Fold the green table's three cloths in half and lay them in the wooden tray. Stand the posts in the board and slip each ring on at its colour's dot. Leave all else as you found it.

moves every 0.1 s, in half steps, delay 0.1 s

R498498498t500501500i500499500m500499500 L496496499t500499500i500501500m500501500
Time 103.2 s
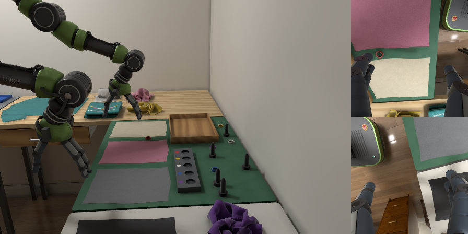C519 R419599430500600500599500486126t500425646i512574647m488574647e355512425 L441599544500600500401500514126t500575645i512426647m488426647e383501537

R496498499500498498500t500509500i500491500m500491500 L494496499500502500500t500491500i500509500m500509500
Rt500512500i500488500m500488500 L493496497500504498500t500488500i500512500m500512500
R496498499499494494500t500511500i500489500m500489500 L489496494499508496500t500489500i500511500m500511500
R495498497498490490500t500510499i500490499m500490499 L486494490499512494500t500489500i500511500m500511500
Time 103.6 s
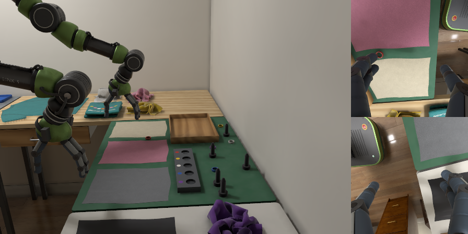C519 R419599430501600500599499487112t500435646i512563647m488563647e354513425 L441599544500600500401500515112t500565646i512436647m488436647e382502537

R493496495500484484500t500511500i500489500m500489500 L482492487499518494500t500489500i500511500m500511500
R493496493499480478500t500511500i500489500m500489500 L478490485499522492500t500489500i500511500m500511500
R491496493500476474500t500512500i500488500m500488500 L475490482498528490500t500489500i500511500m500511500
R493496491500472472500t500511500i500489500m500489500 L471490480496530488500t500489500i500511500m500511500
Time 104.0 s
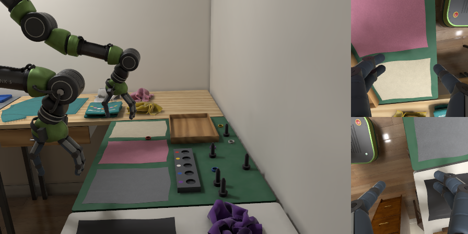C519 R419598429512599500599488498083t500449646i512549647m488549647e345518425 L438598541504600499404505527084t500551646i512450647m488450647e371512535

R491494491502470471500t500511500i500489500m500489500 L470490478496534488500t500489500i500511500m500511500
R488494490502468473500t500504500i500497500m500497500 L470490478496536488500t500497500i500502500m500502500
R486492490503466479500t500514498i500489499m500489499 L470488478497538490500t500487498i500510499m500510499
R484490490502464484500t500503500i500497500m500497500 L470488478497538494500t500498500i500502500m500502500
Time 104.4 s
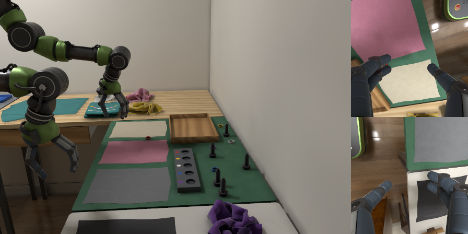C519 R417598428526596505595474515063t500460646i512540647m488540647e334524425 L434596538510599495412511545065t500541646i512459647m488459647e359519533

R482488491501464492500t500514498i500489499m500489499 L470486478497538496500t500487498i500511499m500511499
R478486491500462498500t500497500i500501500m500501500 L470486478500538500500t500502500i500500501m500500501
R476484489498460502500t500496500i500502500m500502500 L468484479500538502500t500502500i500499500m500499500
R474482490497458507500t500493501 L468484479502540502500i500497500m500497500
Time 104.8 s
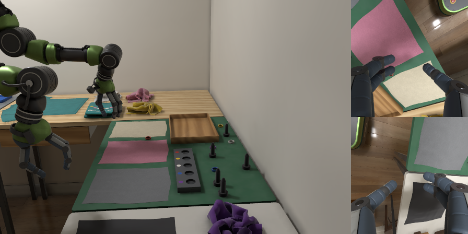C519 R415596427528596510590471532051t500466645i512534646m488534646e330525424 L430594535510599492422513561053t500535645i512465647m488465647e354522532

R472480490495458509500 L469482480505540503500
R470480490494458511500 L469482480505540503500
R471480492494458511500 L468482479505540503500
R471482492491458509500 L468482479505542503500
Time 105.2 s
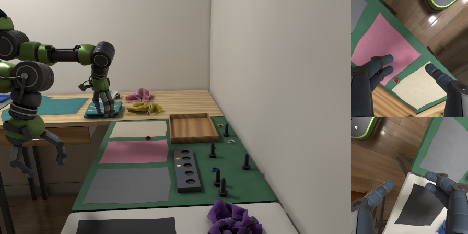C519 R411593425520597514581476553059t500461646i512537646m488537646e328526424 L425592531506599492438510577059t500538645i512463647m488463647e348525530

R471480492491458509500 L466482479505542503500
R471482492491458509500 L469482480504540501500
R471480492491458507500 L467482481504540501500
R471482492489458508500 L468482479504540501500
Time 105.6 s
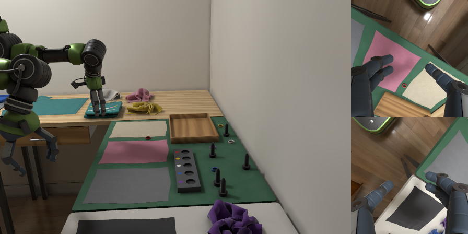C519 R405590424511599513565483574059t500461646i512537646m488537646e324527425 L420589528503600494460507591059t500538645i512463647m488463647e340527529

R471480492489458506500 L468482479504542501500
R471480492489458506500 L468482479504540501500
R471482492489458506500 L468482479506540501500
R471480492489458506500 L467482481506540501500
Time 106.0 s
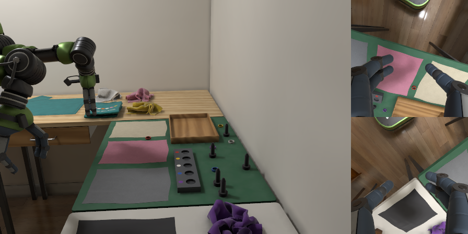C519 R401587423505599509548489587059t500461646i512537646m488537646e321528425 L415586524501600495479505598059t500538645i512463647m488463647e335528529

R471482492489460506500 L469484480506540501500
R473482494490462503500 L471484482504538501500
R475484496490466503500 L475486484504532499500
R479486495492472501500 L478488487502526500500
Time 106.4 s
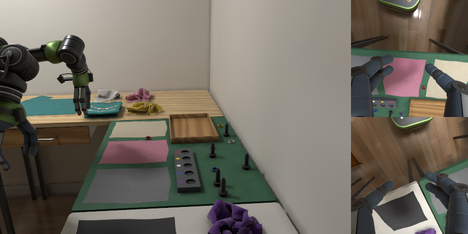C519 R397584421501600504527496596059t500461646i512537646m488537646e316529426 L411584521500600499501501600059t500538645i512463647m488463647e328530529

R483490496494478501500 L482490489502520500500
R488494498496484501500 L487494492502514500500
R494496499 L491496495502510500500
R496498499498496500500
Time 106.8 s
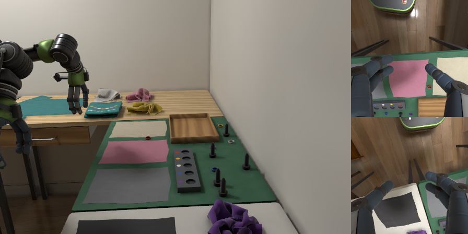C519 R394583421500600501515499599059t500461646i512537646m488537646e312530425 L408582520500600500512500599059t500538645i512463647m488463647e324530530

hold
L498498500
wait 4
R496498501
L496498501
hold
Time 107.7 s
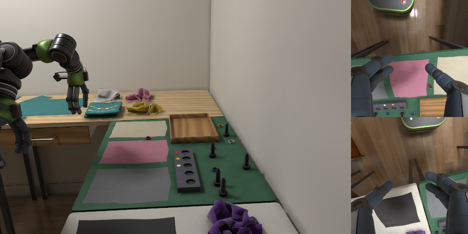C519 R394582420500600500514500599059t500461646i512537646m488537646e311530425 L408582520500600500514500599059t500538645i512463647m488463647e324530530

hold
hold
hold
B503500502
B511501505
